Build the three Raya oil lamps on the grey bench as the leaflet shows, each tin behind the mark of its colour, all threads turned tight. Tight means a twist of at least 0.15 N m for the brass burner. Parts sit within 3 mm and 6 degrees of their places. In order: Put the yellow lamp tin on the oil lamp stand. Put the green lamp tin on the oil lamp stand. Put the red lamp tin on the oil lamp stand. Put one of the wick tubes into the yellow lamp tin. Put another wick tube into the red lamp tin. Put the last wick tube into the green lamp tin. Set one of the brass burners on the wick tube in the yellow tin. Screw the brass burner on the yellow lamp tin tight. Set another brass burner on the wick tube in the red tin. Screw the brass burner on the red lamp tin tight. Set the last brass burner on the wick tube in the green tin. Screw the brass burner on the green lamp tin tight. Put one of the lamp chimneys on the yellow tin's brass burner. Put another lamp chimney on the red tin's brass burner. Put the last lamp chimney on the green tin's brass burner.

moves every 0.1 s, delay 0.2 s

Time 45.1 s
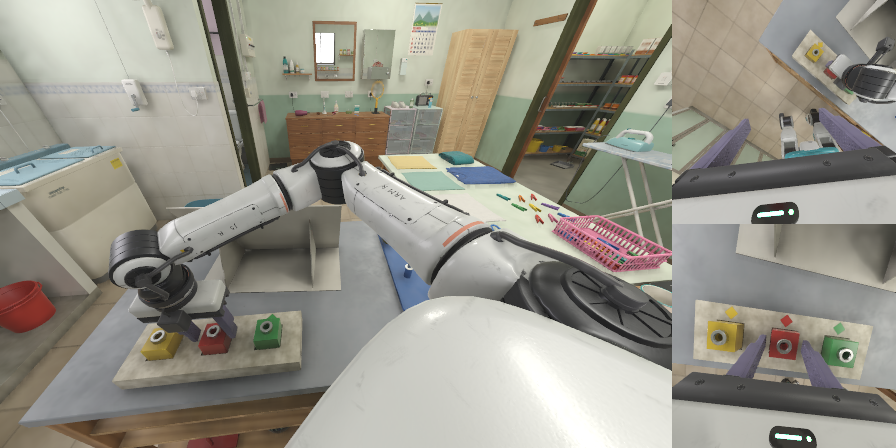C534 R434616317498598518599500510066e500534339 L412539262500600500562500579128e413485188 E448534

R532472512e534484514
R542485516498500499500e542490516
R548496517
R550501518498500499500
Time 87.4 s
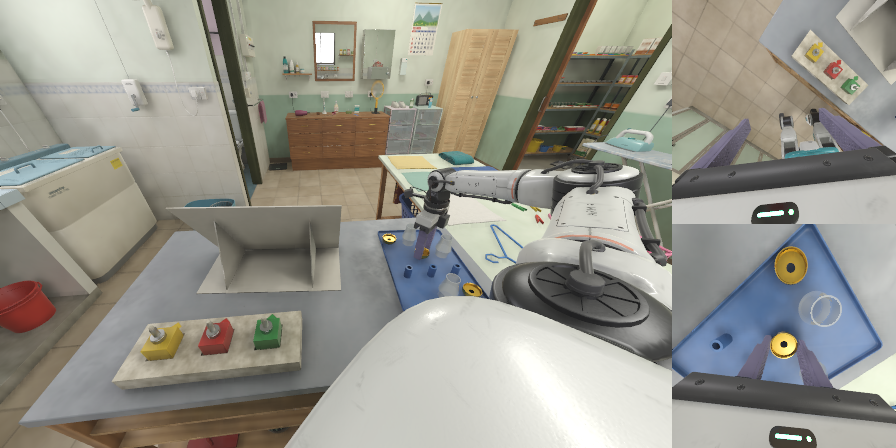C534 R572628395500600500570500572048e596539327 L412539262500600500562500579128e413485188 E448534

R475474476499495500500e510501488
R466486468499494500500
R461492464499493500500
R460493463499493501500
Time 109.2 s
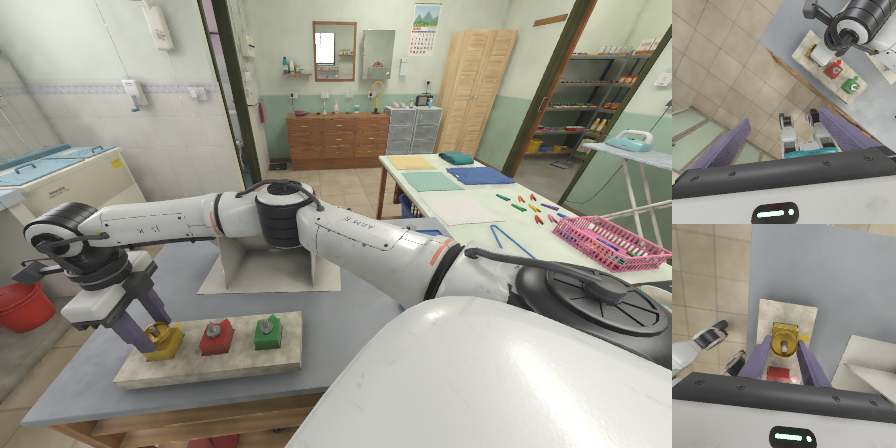C534 R407613314500600500500500600047e481544323 L412539262500600500562500579128e413485188 E448534

R500500501500555500500
R500500500501555500500
R500500500501555499500
R500500500500555499500
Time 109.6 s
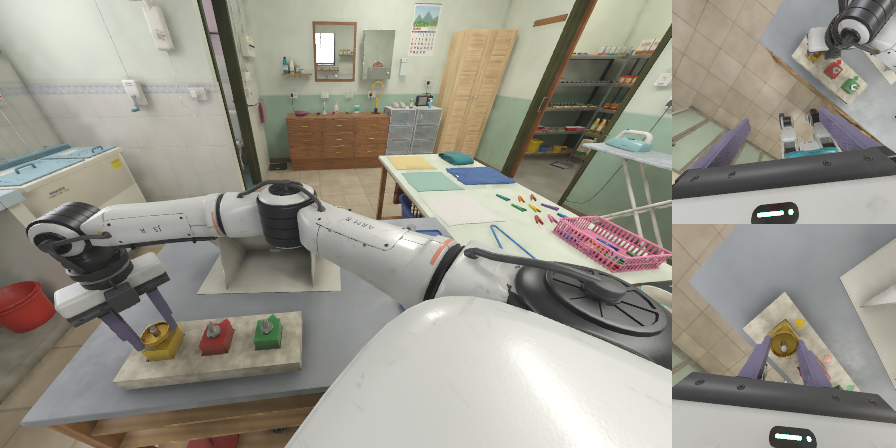C534 R407613314500600499574501567047e482545323 L412539262500600500562500579128e413485188 E448534

R500500500500554500500
R500500500501554500500
R500500500500555500500e498505499
R500500500500555500500
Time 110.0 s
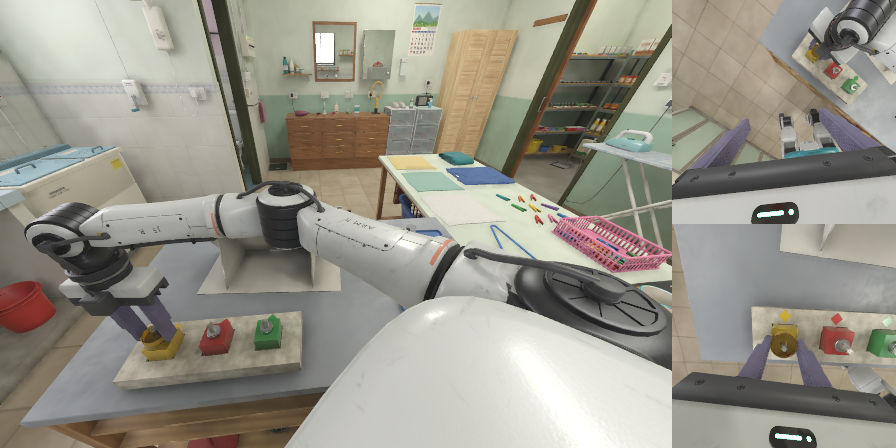C534 R407613314500600500600500491047e482545323 L412539262500600500562500579128e413485188 E448534

R500500500500555500500
R500500501500546499500
R500500501500525499500
hold
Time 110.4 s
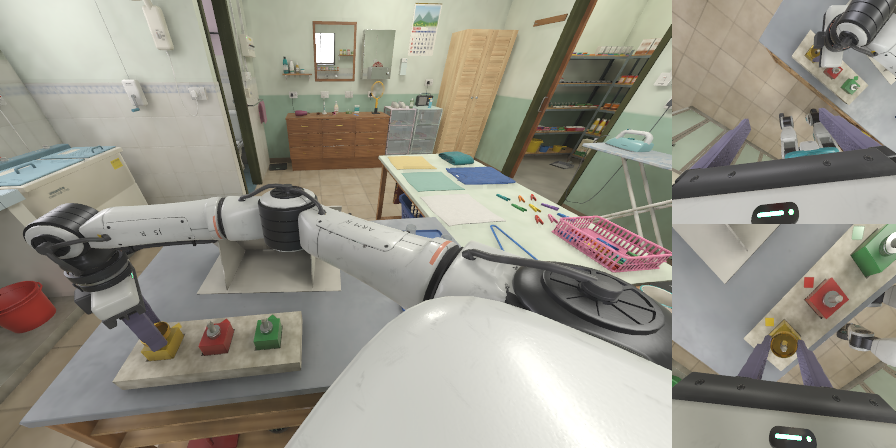C534 R407613314500600500560501420047e482546323 L412539262500600500562500579128e413485188 E448534

hold
R500500500500500500510
R500500500500500500508
hold
hold
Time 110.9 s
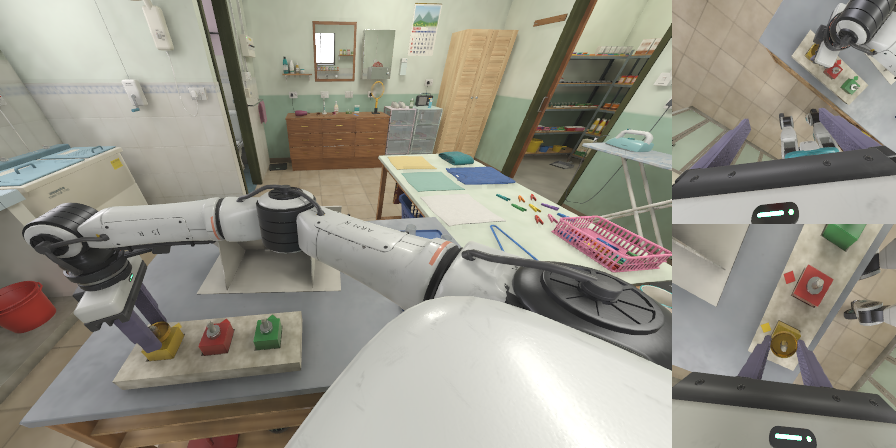C534 R407613314500600500541500409047e481546322 L412539262500600500562500579128e413485188 E448534

hold
hold
R500500499500498500500
R500500499500481500500
R500500500500460500500
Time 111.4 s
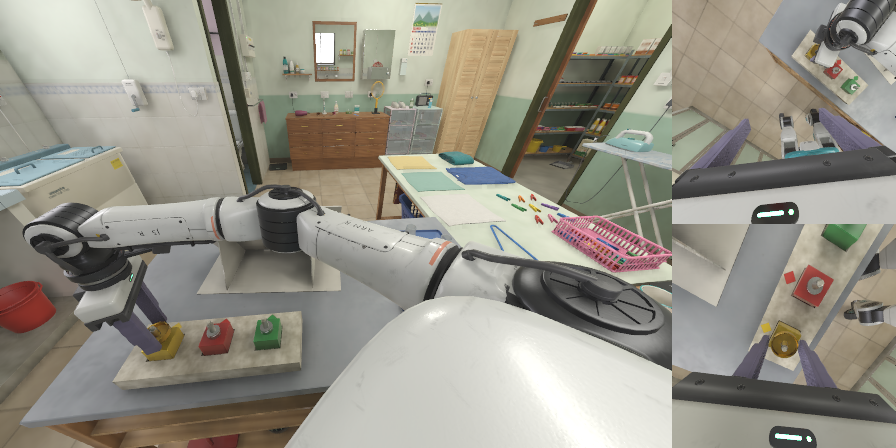C534 R407613314500600500541500409055e481546322 L412539262500600500562500579128e413485188 E448534

R500500500500448500500
R500500500500446500500
R500500500500445501500
R500500500499445501500
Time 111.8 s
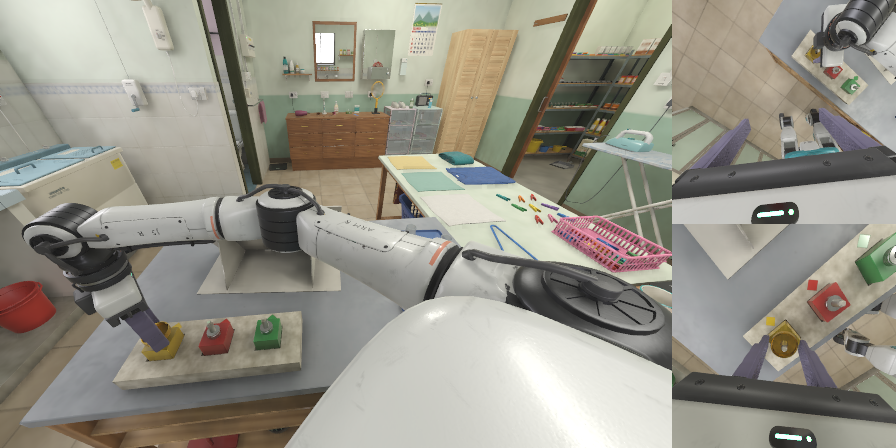C534 R407613314501600500580500440055e481546322 L412539262500600500562500579128e413485188 E448534

R500500500500445500500
R500499500500446500500
R500499500500446500500
R500500501500445500500
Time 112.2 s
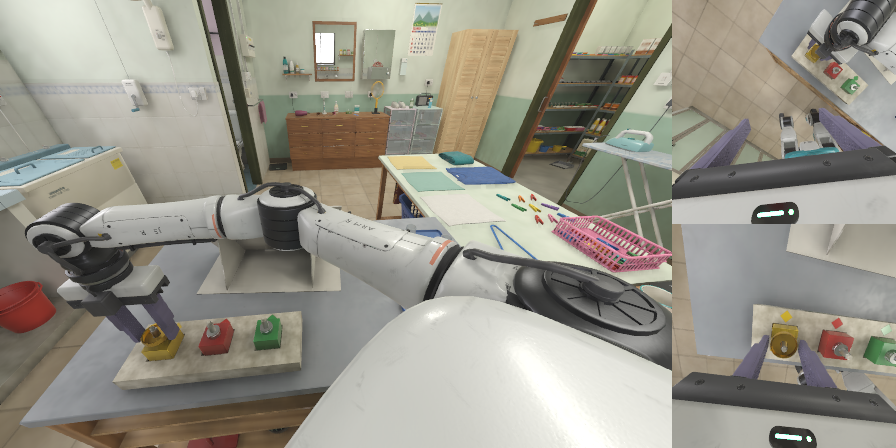C534 R407613314500600500598500519055e481545323 L412539262500600500562500579128e413485187 E448534

R500501500500445500500
R500500500500445500500
R500500500500445500500
R500500500500445500500
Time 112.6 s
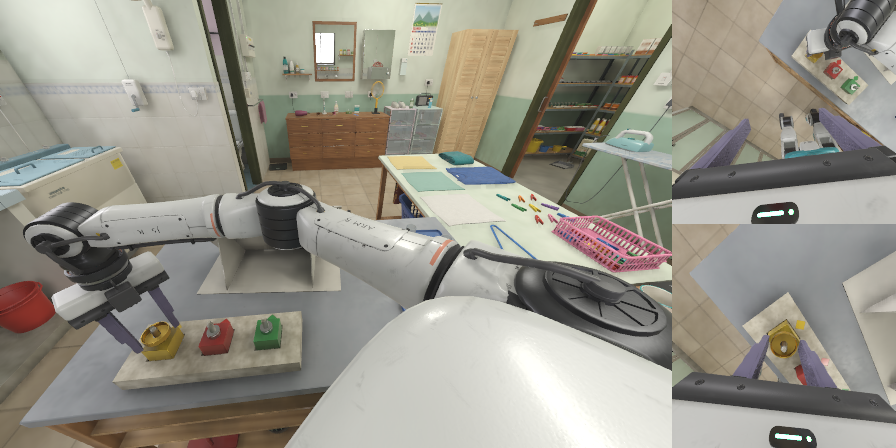C534 R407613314500600500552500585055e481545323 L412539262500600500562500579128e413485188 E448534

R500500500499446500500
R500500500499446500500
R500500500500445501500
R500500500500445501500
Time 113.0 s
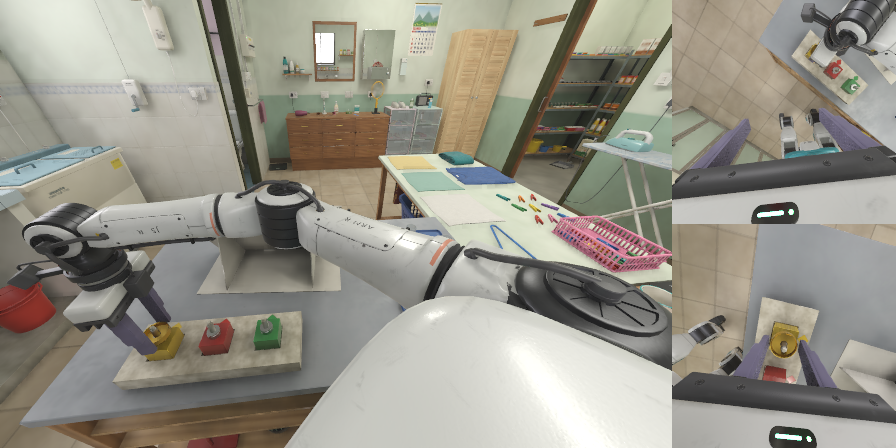C534 R407613314500600500472500596055e481544323 L412539262500600500562500579128e413485188 E448534

R500500500500445500500
R500500500500446500500
R500500500500446500500
R500500501500445500500
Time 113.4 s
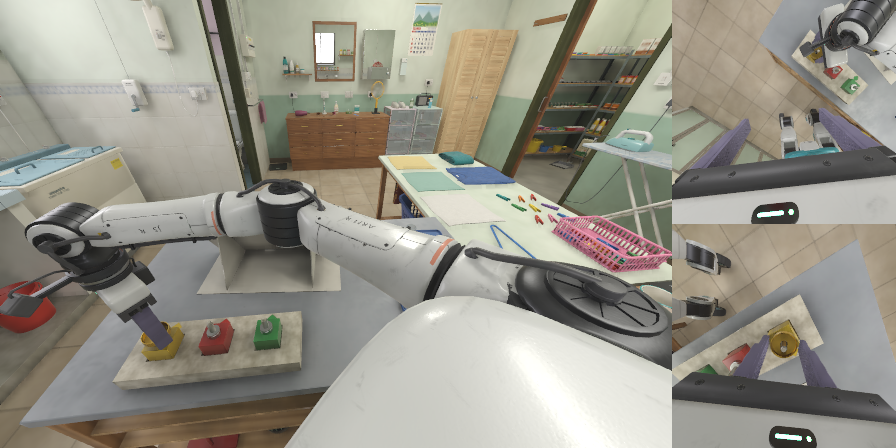C534 R407613314500600500410500544055e481544323 L412539262500600500562500579128e413485188 E448534

R500500500500445500500
R500500500500445500500
R500500500500445500500
R500500500500446500500
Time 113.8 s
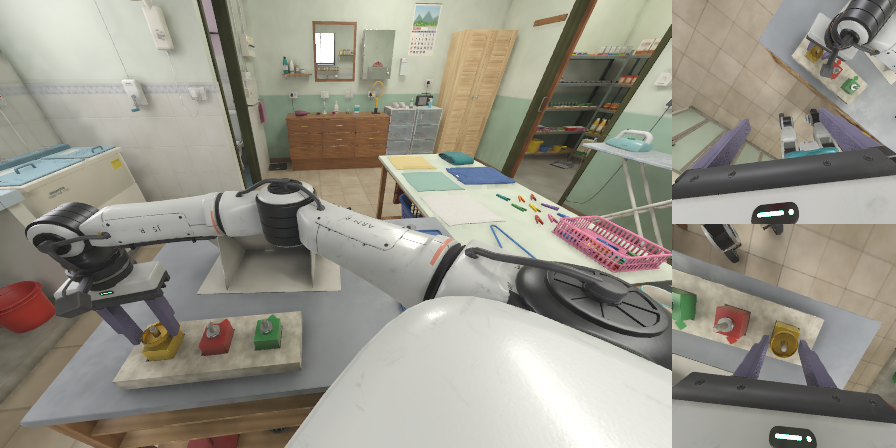C534 R407613314500600500407500464055e481544323 L412539262500600500562500579128e413485188 E448534

R500500499500446500500
R499500499500447500500
R499500500500463500500
hold
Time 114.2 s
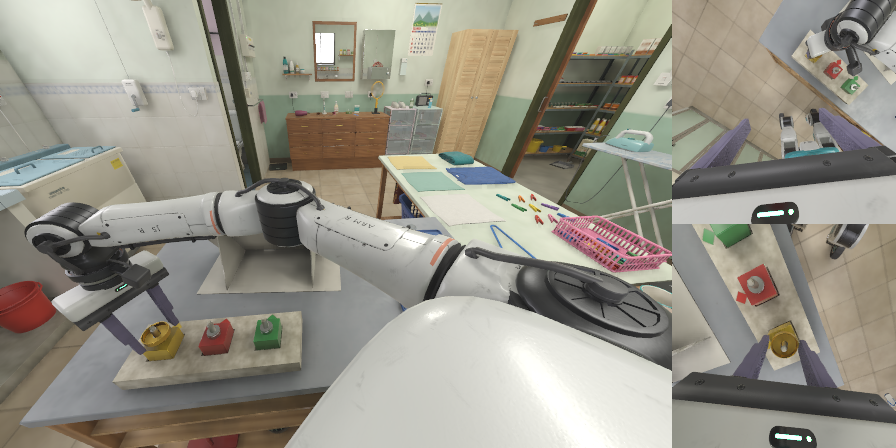C534 R407613314500600500464500407055e481544323 L412539262500600500562500579128e413485188 E448534

hold
R500500500500500500484
hold
hold
hold
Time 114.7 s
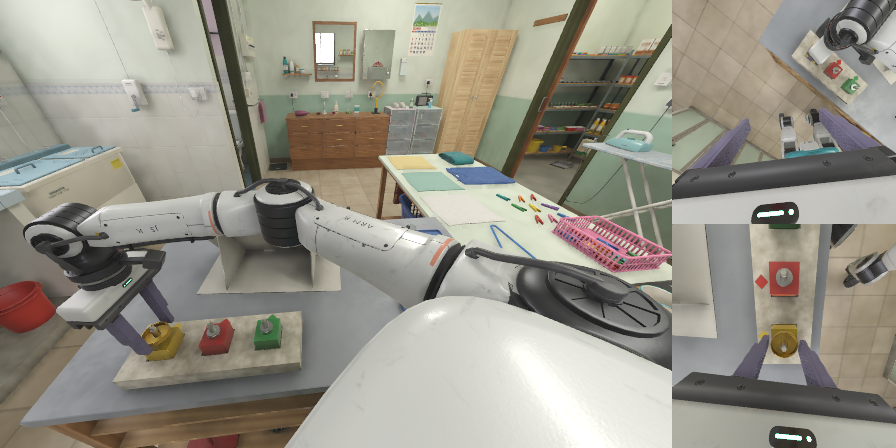C534 R407613314500600500496500400055e481543322 L412539262500600500562500579128e413485188 E448534

hold
hold
R501500500500522500500
R501500500500545500500
R500500500500553500500
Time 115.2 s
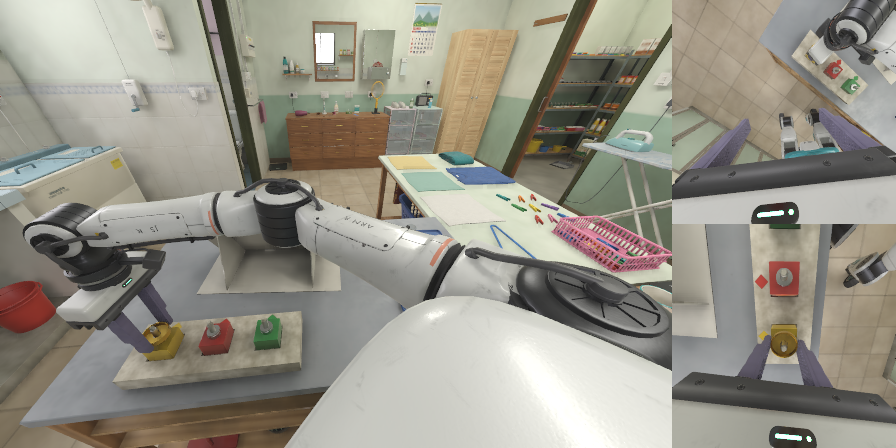C534 R407613314500600500496500400047e481543322 L412539262500600500562500579128e413485188 E448534

R500500500500553500500
R500500500500553500500
R500500500500553500500
R500500500500553500500
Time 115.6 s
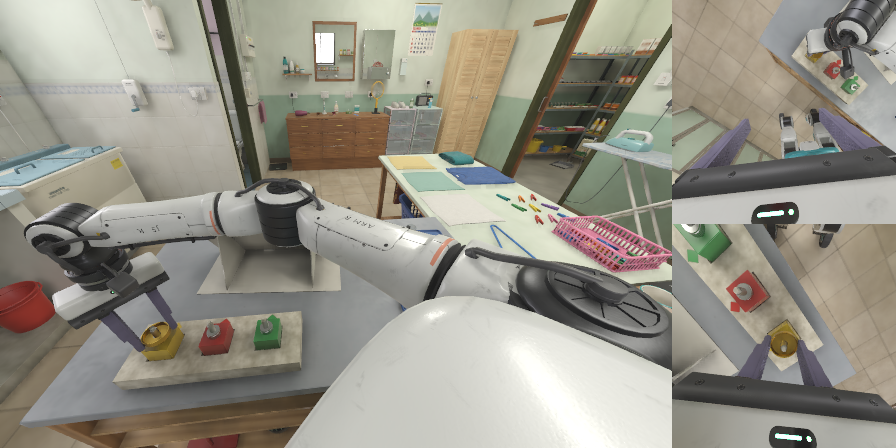C534 R407613314500600500430500429047e481544323 L412539262500600500562500579128e413485188 E448534

R500500500500553500500
R500500500500553500500
R500500500500554500500
R500500500500554500500
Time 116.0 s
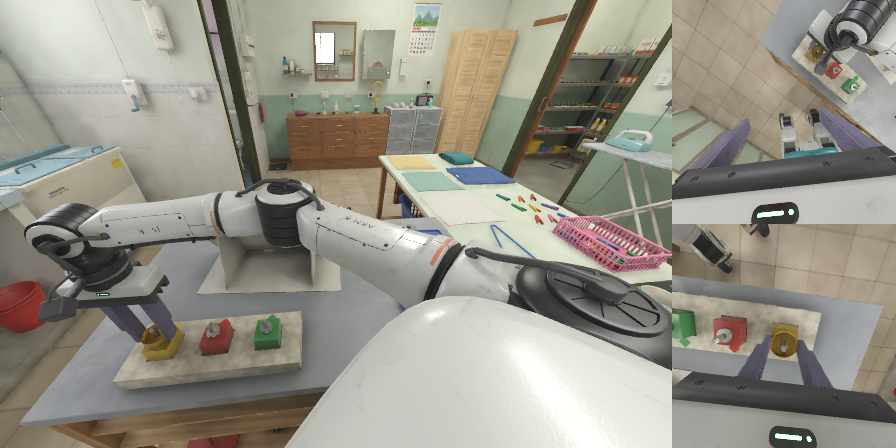C534 R407613314500600500400500501047e481544323 L412539262500600500562500579128e413485188 E448534

R500500500500553500500
R500500500500553500500
R500500500500553500500
R500500500500553500500
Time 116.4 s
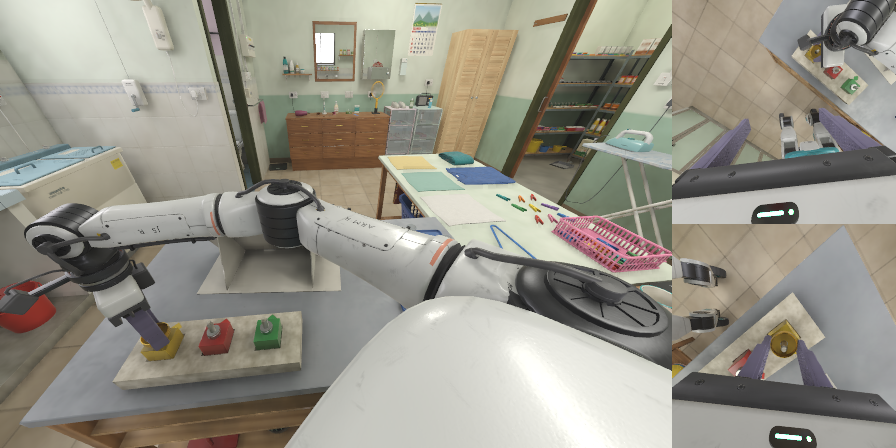C534 R407613314500600500432500573047e481544323 L412539262500600500562500579128e413485188 E448534

R500500500500553500500
R500500501500553500500
R500500501500554500500
R500500501500554500500
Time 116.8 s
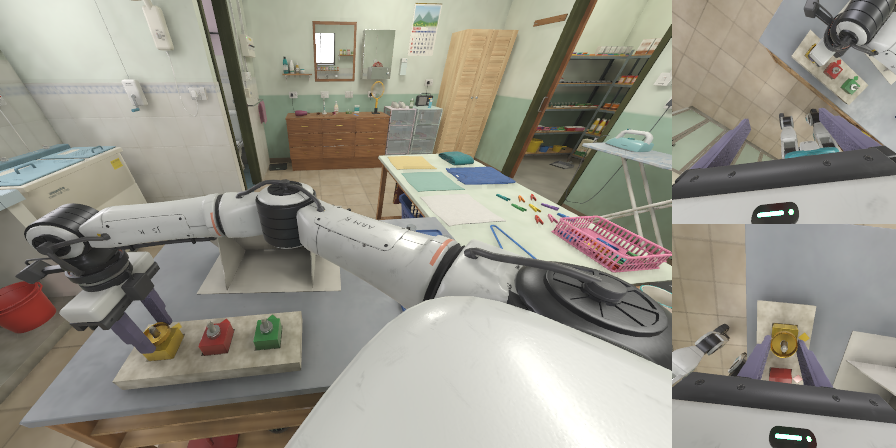C534 R407613314500600500506500600047e481544323 L412539262500600500562500579128e413485188 E448534

R500500501501553500500
R500500500501553500500
R500500500500551500500
R500500500500540500500
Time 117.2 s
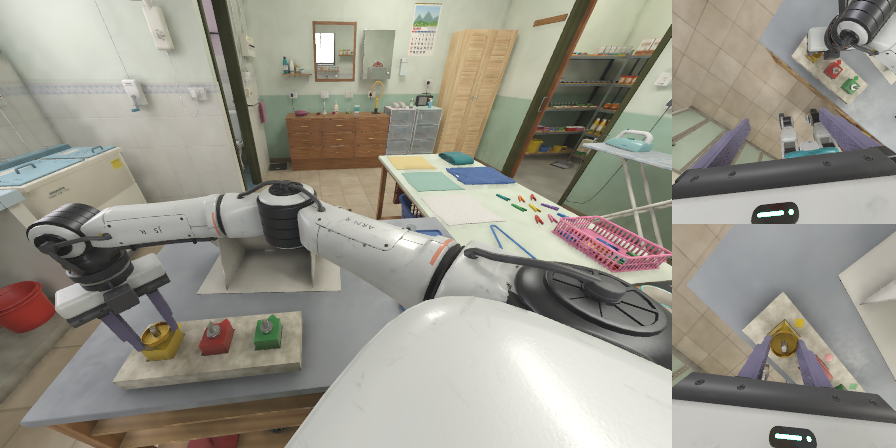C534 R407613314500600500576500565047e482545323 L412539262500600500562500579128e413485188 E448534

R500500500500529500500
R500500500500524500500
R500500501500521500500
R500500501500514500500
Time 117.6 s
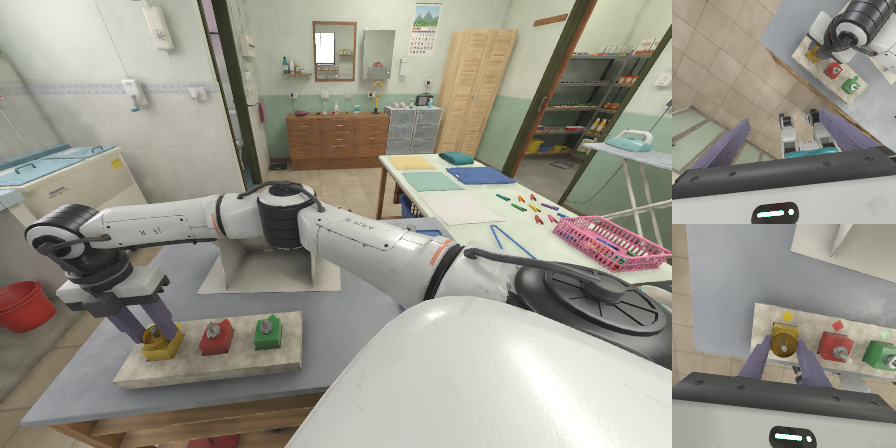C534 R407613314500600500600500509047e482545323 L412539262500600500562500579128e413485188 E448534

R500500500
hold
hold
R500500500500510500500
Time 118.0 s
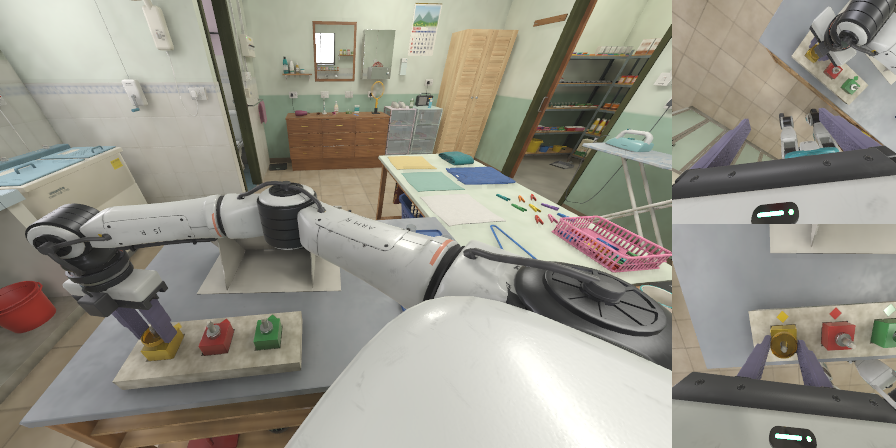C534 R407613314500600500599500489048e482545323 L412539262500600500562500579128e413485188 E448534

R500500500500518500500
R500500500500513500500
hold
R500500500500501500500
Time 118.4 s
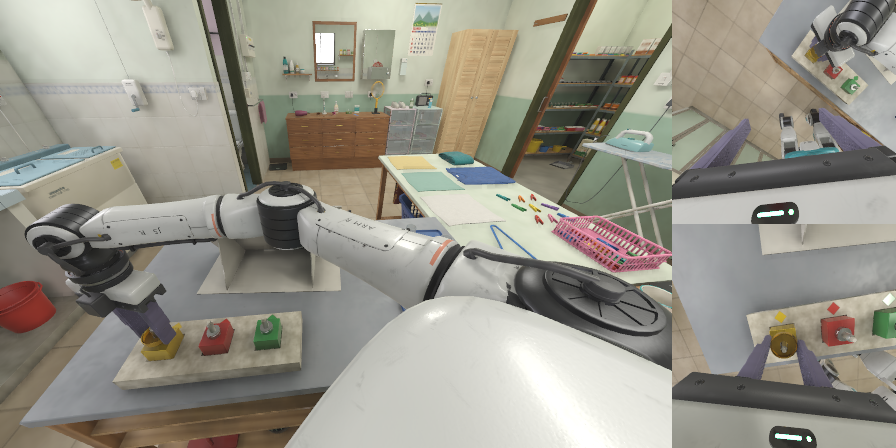C534 R407613314500600500597500476048e481545323 L412539262500600500562500579128e413485188 E448534

hold
R500500500500502500500
R500500500500510500500
R500500500500517500500
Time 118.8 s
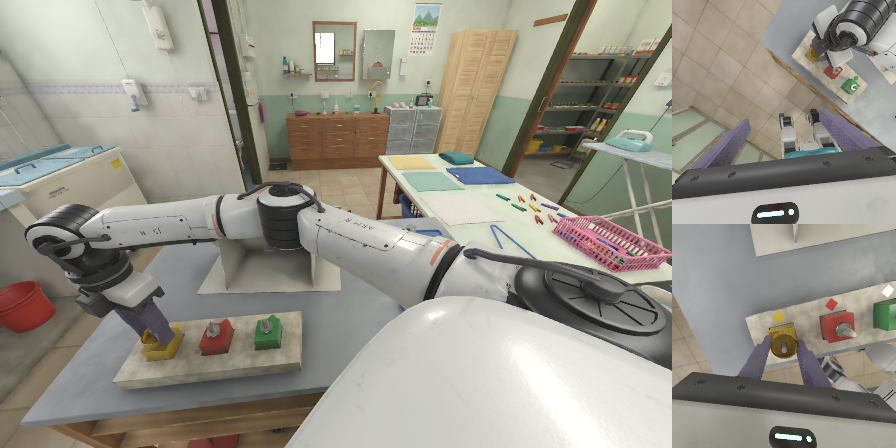C534 R407613314500600500596500472047e482545323 L412539262500600500562500579128e413485188 E448534

R500500500499513500500
hold
R500500500500502500500
hold
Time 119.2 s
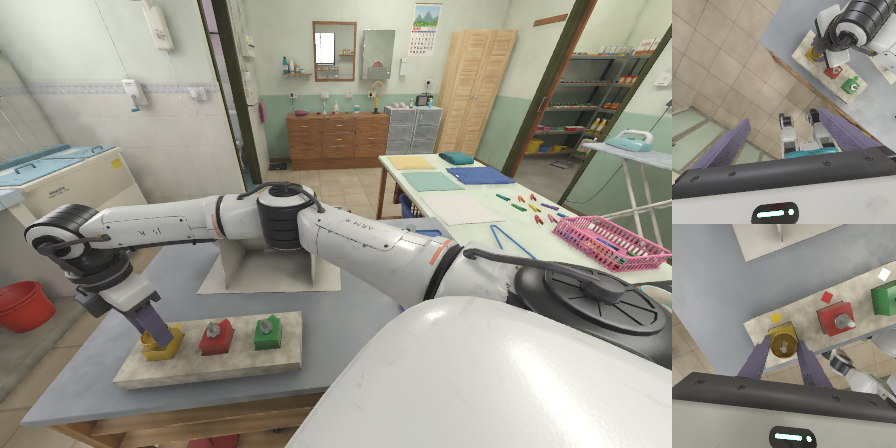C534 R407613314500600500591500458048e482545323 L412539262500600500562500579128e413485188 E448534

R500500500500501500516
hold
hold
hold
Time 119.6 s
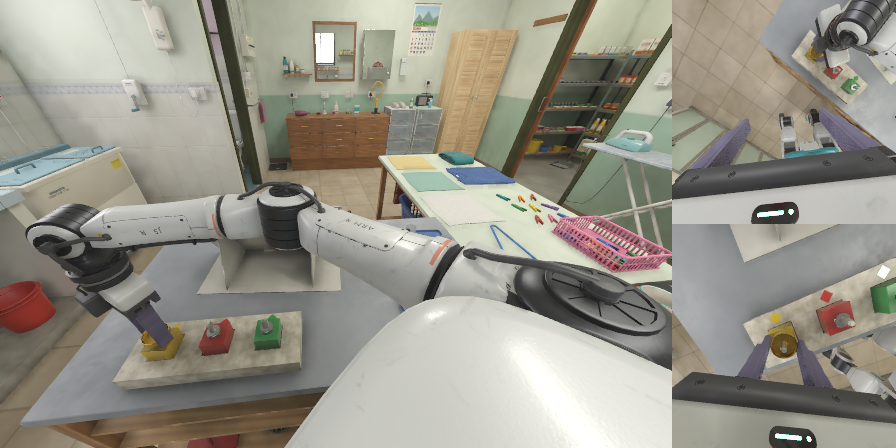C534 R407613314500600500590500457048e482545323 L412539262500600500562500579128e413485188 E448534

hold
hold
R500492500
R500482500
R500468500
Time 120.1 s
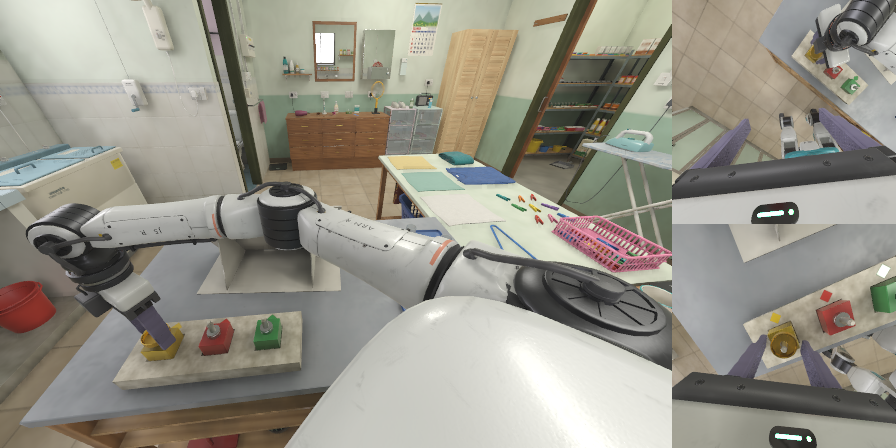C534 R407613314500600500590500456064e482545323 L412539262500600500562500579128e413485188 E448534

R500457500
R500450500
R500447500
R500446500
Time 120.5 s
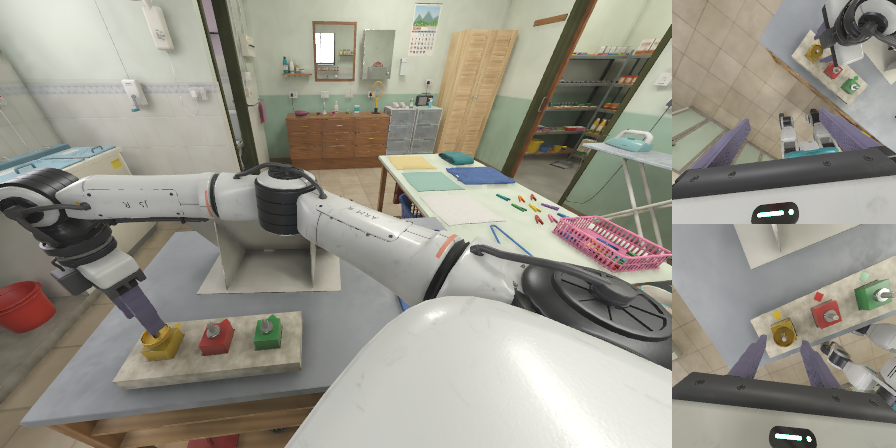C534 R407597314499600500590500456064e481539323 L412539262500600500562500579128e413485188 E448534

R500446500
R500447500
R501448500501500499504
R507451507501501499500
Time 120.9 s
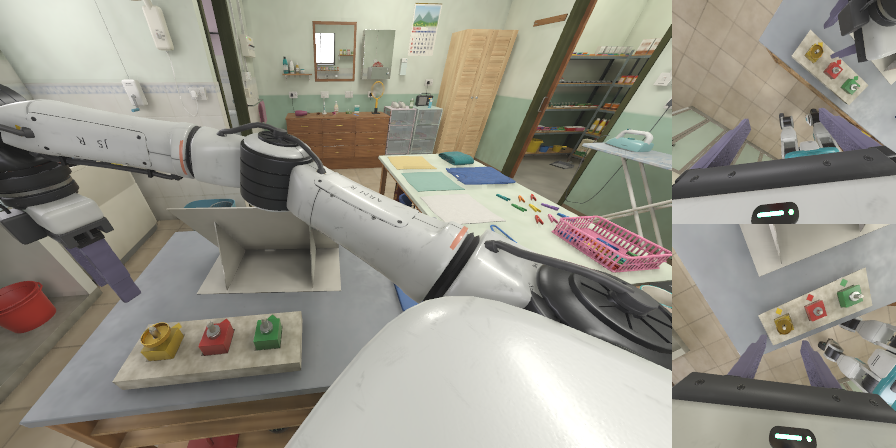C534 R407574314500600499590500456064e480526319 L412539262500600500562500579128e413485188 E448534

R515458516500503500500
R525476528500505501500
R533495536500507500500e534491536
R537505540500508499500e541488536
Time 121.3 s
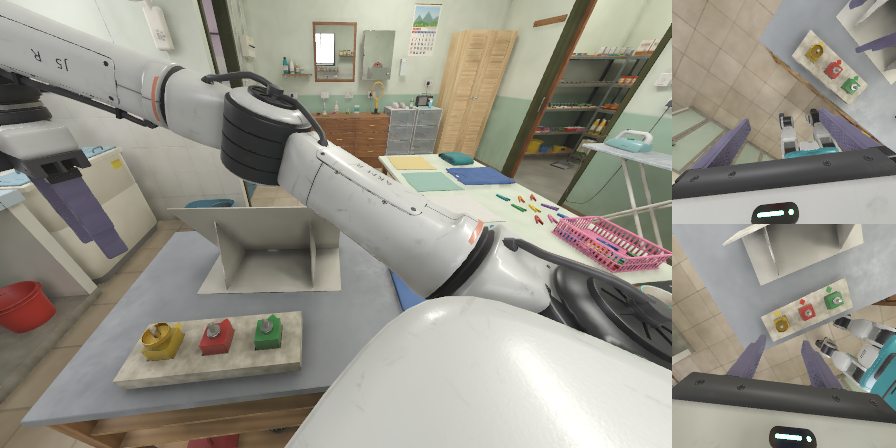C534 R411554319500600500589500453068e480515315 L412539262500600500562500579128e413485188 E448534

R537506539500508500500e542489532
R537506538499508500500e539496528
R537506539499508499500
R537506539500507499500
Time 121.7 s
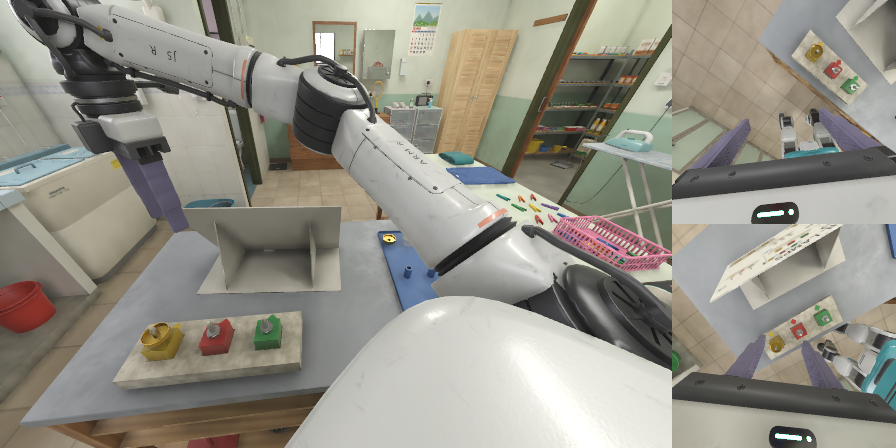C534 R427555336499600501583501444068e497511330 L412539262500600500562500579128e413485188 E448534

R537506539500507500500
R538505538500508500500
R539506537500508499500
R540506535500508499500
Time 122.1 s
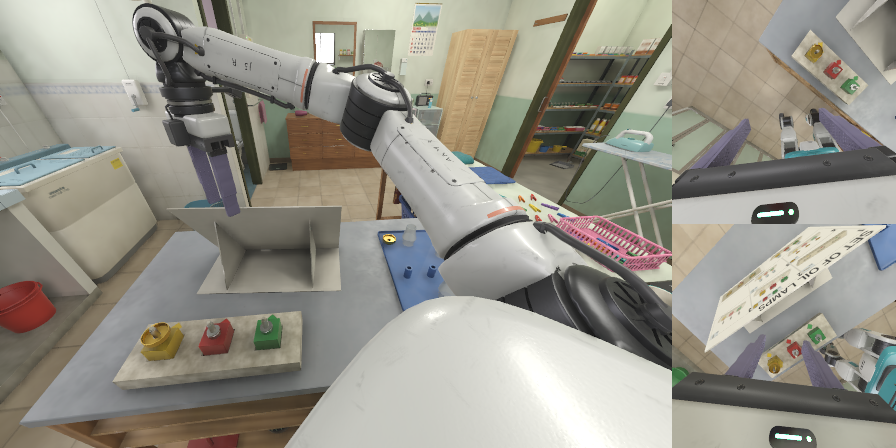C534 R444558353499600500575500434068e513512340 L412539262500600500562500579128e413485188 E448534

R541506534500507500500
R542506534500507500500
R543506533500508499500
R543506531501508499500
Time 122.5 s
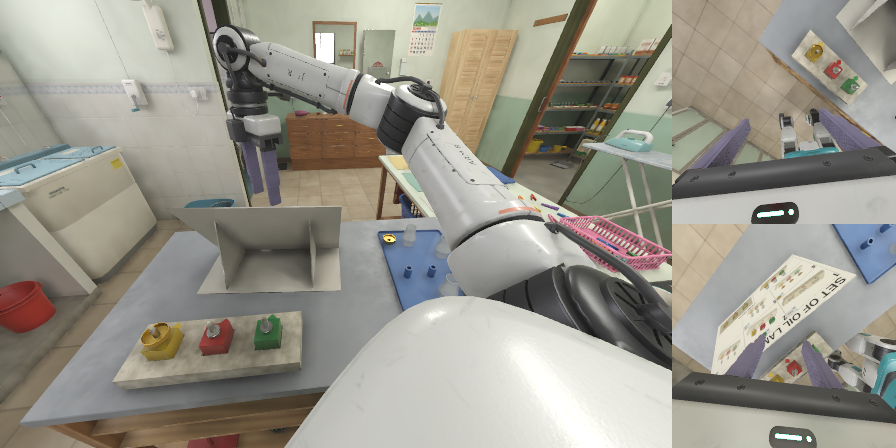C534 R462561368499600500567500426068e528516345 L412539262500600500562500579128e413485188 E448534

R544505530501508500500
R545505529500508500500
R546506528500508499500
R547506527500507499500
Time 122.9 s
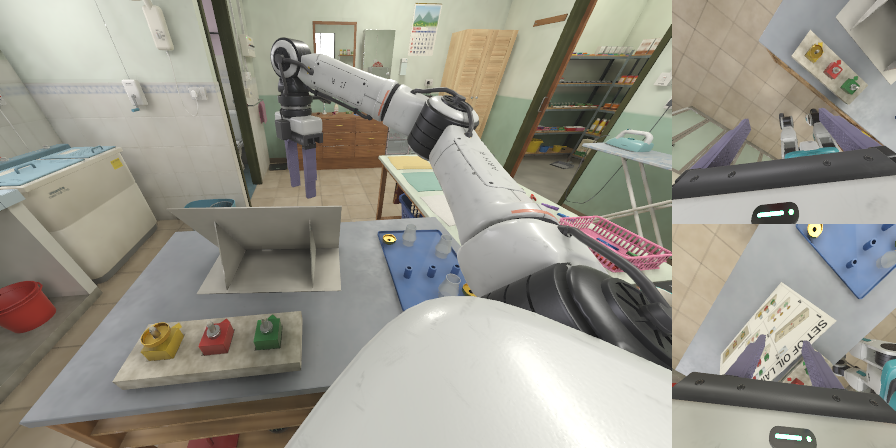C534 R481563382499600500558500418068e542520348 L412539262500600500562500579128e413485188 E448534

R547506525500507500500
R548506523500508500500e527506496
R549506523501508499500e524504496
R548506523501507499500
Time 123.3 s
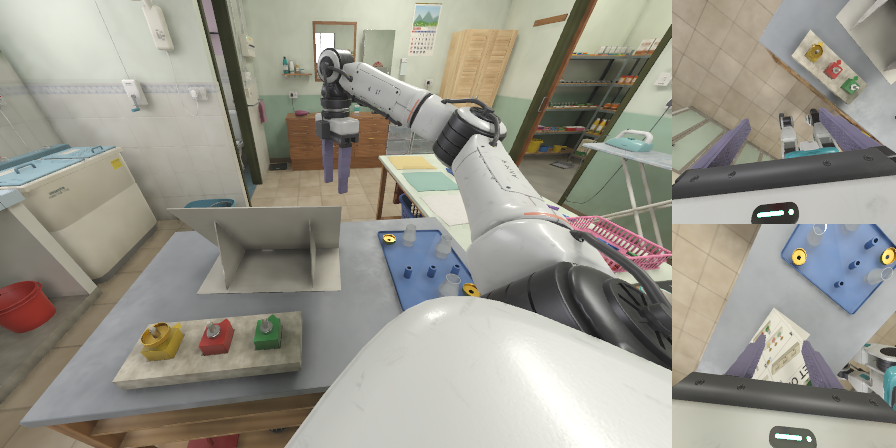C534 R502566394499600499548500412068e554523348 L412539262500600500562500579128e413485187 E448534

R548506522500507500500
R549506521500508500500
R549506522500508499500
R549506522500508499500
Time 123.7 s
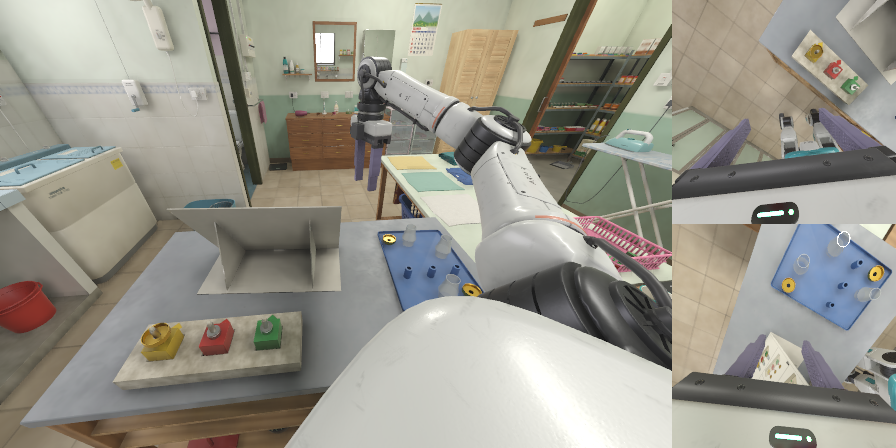C534 R523569403499600500538500407068e563526346 L412539262500600500562500579128e413485187 E448534

R546510521501507499500
R538523517501506499500
R527538513501504499500
R514548508501502500500
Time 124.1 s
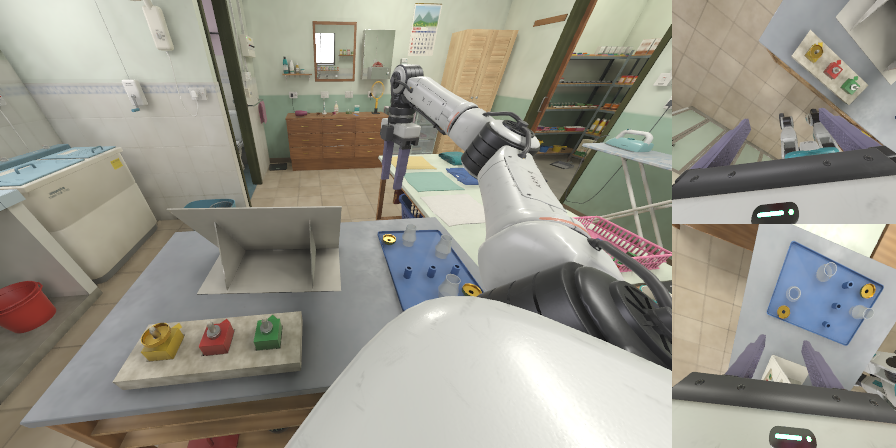C534 R544573412499600499527500404068e567528345 L412539262500600500562500579128e413485187 E448534

R504552503
R500553500
R499553500500500500500
R500552500
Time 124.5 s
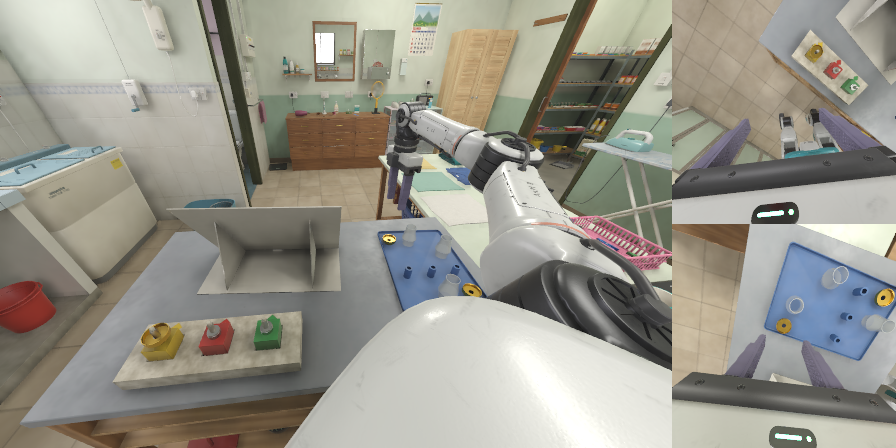C534 R549594415500600500524500403068e571534344 L412539262500600500562500579128e413485187 E448534

R500548500
R500538500
R500527500
R499514500
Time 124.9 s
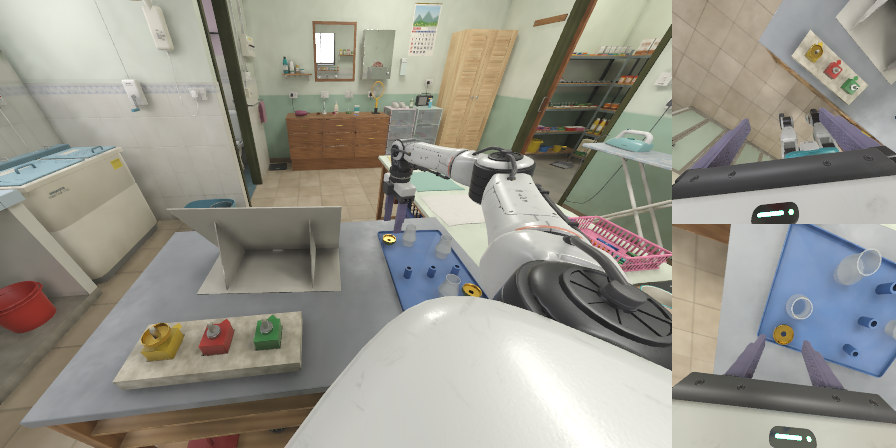C534 R549616415500600499524499403068e572540344 L412539262500600500562500579128e413485187 E448534

R500505500
hold
R500500500
hold
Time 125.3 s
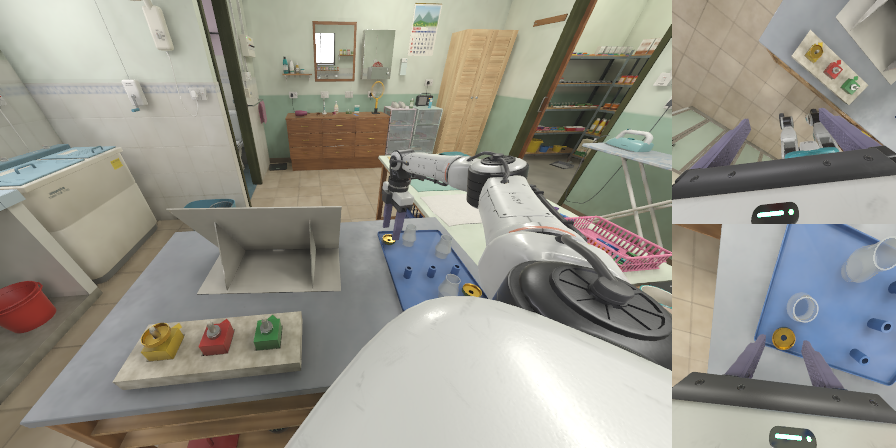C534 R549622415500600500524500403068e571541344 L412539262500600500562500579128e413485187 E448534

hold
R500505500
R500510500
R500516500
R500519500
R500516500
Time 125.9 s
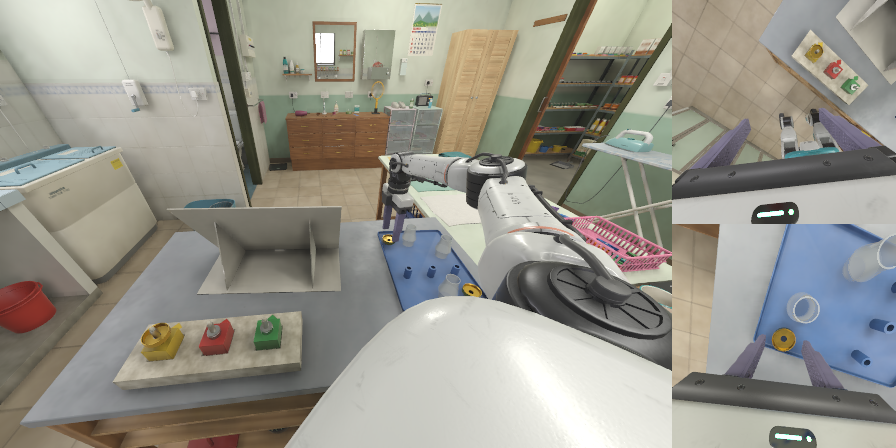C534 R549624415500600500524500403068e570542345 L412539262500600500562500579128e413485188 E448534

R500510500
hold
hold
R500500500500500500471
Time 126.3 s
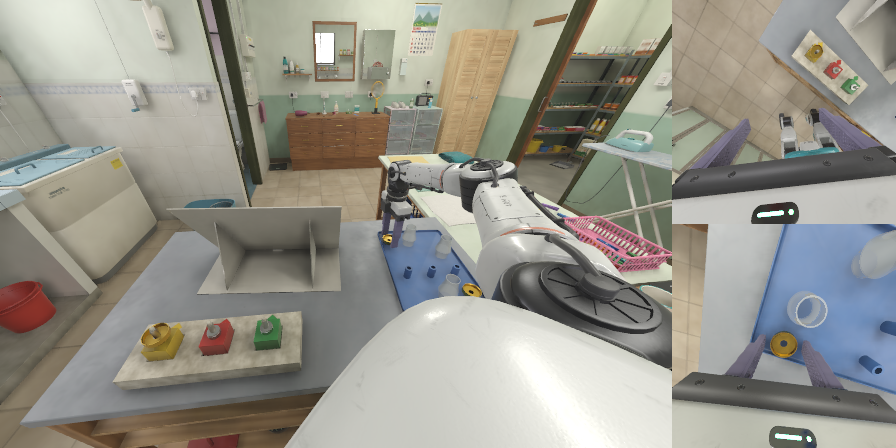C534 R549631415500600500524500403068e569544345 L412539262500600500562500579128e413485187 E448534

hold
hold
hold
hold
hold
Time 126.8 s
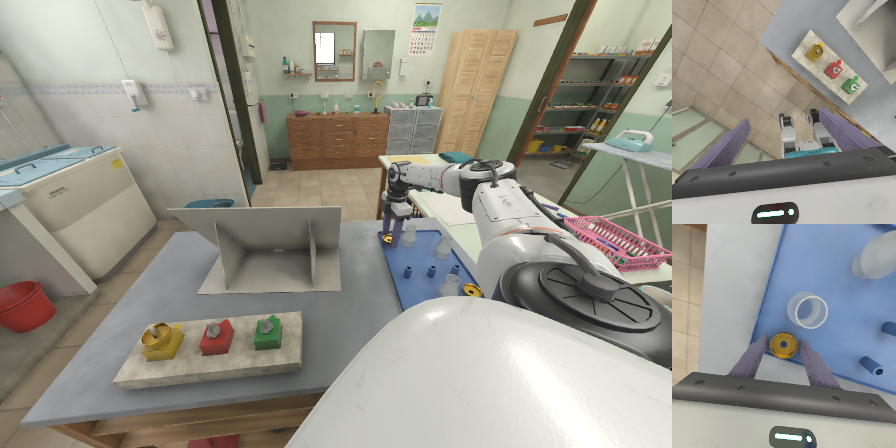C534 R549631415500600500524500403051e569544345 L412539262500600500562500579128e413485187 E448534

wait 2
R500492500
R500482500
R500468500
R499457500
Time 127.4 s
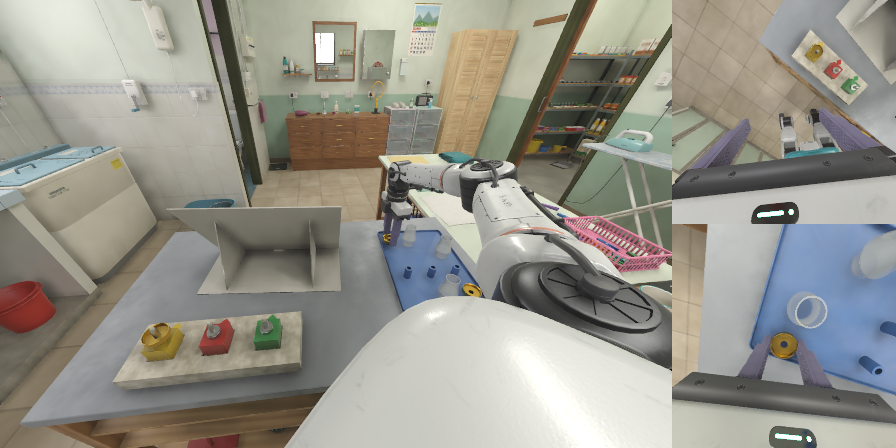C534 R549630415500600500524500403047e569544345 L412539262500600500562500579128e413485187 E448534

R500451500
R500448500
R500447500e499486500 Le500501500
R500447500e495484500
